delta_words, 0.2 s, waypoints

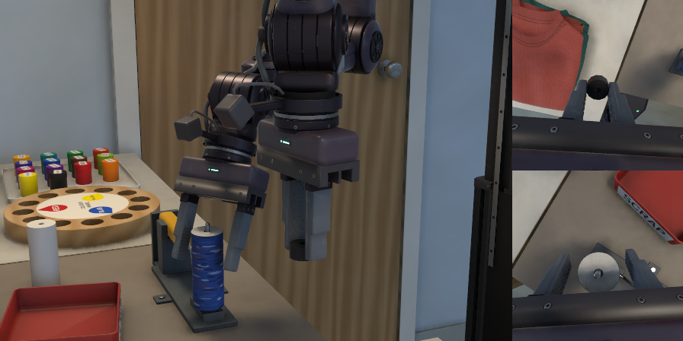R -67 334 887, -22 91 -36, -85 0 53, 69. L 48 256 716, 0 100 0, -52 0 85, 26. Base. Camera 428, 0 24 97, 100 1 0

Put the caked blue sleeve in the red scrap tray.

R away 2 L left 1 away 1 close 26 B500500500
